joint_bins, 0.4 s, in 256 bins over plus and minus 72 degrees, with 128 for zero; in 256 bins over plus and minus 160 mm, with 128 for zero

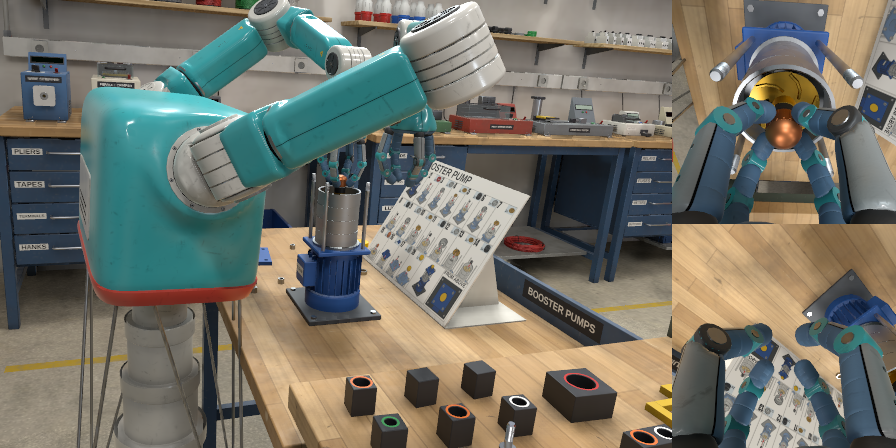R joints 118 74 -83 119 123 -91 -15, 359 -219 310, -1 0 -100, 11 99 0, 28, tips 0 -21 123, 21 0 123, 0 21 123, -20 0 123. L joints 133 30 -94 99 -51 71 127, 340 -29 267, 0 -1 -100, 74 67 0, 22, tips 0 17 125, 18 0 125, 0 -18 125, -18 0 125. Torso joints 350. Base. Camera -183 -1047 498, 44 86 -27, 90 -44 7

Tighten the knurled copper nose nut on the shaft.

128 128 128 128 128 128 128 57 128 128 128 128 128 128 128 128 128 128 128 128 116 128 142 128 116 139 60 11 128 121 122 117 128 120 128 139 120 140 128 120 128 128 128 128
